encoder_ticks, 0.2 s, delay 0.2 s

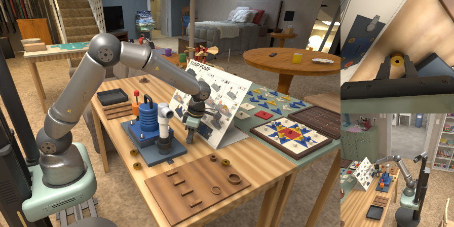R joints 24 31 9 94 0 63 -151, 537 -137 17, -11 11 -99, -71 -71 0, 28. Torso joints 373. Base. Camera 105 -767 542, 42 78 -47, 88 -48 -1
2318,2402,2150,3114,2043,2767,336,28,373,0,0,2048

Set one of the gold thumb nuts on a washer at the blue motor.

2329,2346,2174,3088,2030,2855,267,1,373,0,0,2048
